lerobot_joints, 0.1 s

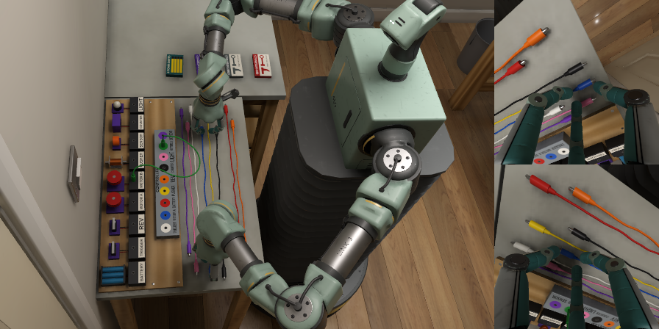R joints 77 38 -98 117 -138 99 142, 410 -164 45, -1 -4 -100, 2 100 -4, 29, tips 0 -37 146, 13 7 146, -13 8 146. L joints 73 52 -93 115 -138 98 124, 424 262 40, 0 4 -100, 2 100 4, 30, tips 0 38 147, 13 -8 147, -14 -8 147. Torso joints 389. Base. Camera 534 718 1297, -16 -51 -85, -99 10 12
{"right_j1.pos": 76.9, "right_j2.pos": 38.3, "right_j3.pos": -98.5, "right_j4.pos": 117.2, "right_j5.pos": -137.8, "right_j6.pos": 99.3, "right_j7.pos": 142.0, "right_grip.pos": 20, "right_thumb_x.pos": 0.0, "right_thumb_y.pos": -37.5, "right_thumb_z.pos": 146.4, "right_index_x.pos": 12.6, "right_index_y.pos": 7.1, "right_index_z.pos": 146.3, "right_middle_x.pos": -13.2, "right_middle_y.pos": 8.0, "right_middle_z.pos": 146.5, "left_j1.pos": 72.9, "left_j2.pos": 51.8, "left_j3.pos": -93.2, "left_j4.pos": 114.7, "left_j5.pos": -137.7, "left_j6.pos": 97.9, "left_j7.pos": 123.9, "left_grip.pos": 21, "left_thumb_x.pos": 0.0, "left_thumb_y.pos": 37.5, "left_thumb_z.pos": 146.5, "left_index_x.pos": 13.2, "left_index_y.pos": -7.7, "left_index_z.pos": 146.6, "left_middle_x.pos": -13.8, "left_middle_y.pos": -8.1, "left_middle_z.pos": 146.9, "t1.pos": 388.5, "forward.pos": 0.0, "left.pos": 0.0, "turn_left.pos": 0.0}

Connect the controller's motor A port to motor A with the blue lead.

{"right_j1.pos": 76.6, "right_j2.pos": 37.7, "right_j3.pos": -98.3, "right_j4.pos": 114.7, "right_j5.pos": -137.5, "right_j6.pos": 98.5, "right_j7.pos": 140.7, "right_grip.pos": 20, "right_thumb_x.pos": 0.0, "right_thumb_y.pos": -37.7, "right_thumb_z.pos": 146.4, "right_index_x.pos": 12.9, "right_index_y.pos": 7.3, "right_index_z.pos": 146.4, "right_middle_x.pos": -14.1, "right_middle_y.pos": 8.1, "right_middle_z.pos": 147.1, "left_j1.pos": 72.9, "left_j2.pos": 51.9, "left_j3.pos": -93.2, "left_j4.pos": 114.8, "left_j5.pos": -137.7, "left_j6.pos": 97.9, "left_j7.pos": 124.0, "left_grip.pos": 21, "left_thumb_x.pos": 0.0, "left_thumb_y.pos": 38.3, "left_thumb_z.pos": 146.4, "left_index_x.pos": 13.2, "left_index_y.pos": -7.5, "left_index_z.pos": 146.6, "left_middle_x.pos": -14.4, "left_middle_y.pos": -8.7, "left_middle_z.pos": 147.2, "t1.pos": 388.6, "forward.pos": 0.1, "left.pos": 0.1, "turn_left.pos": 0.0}
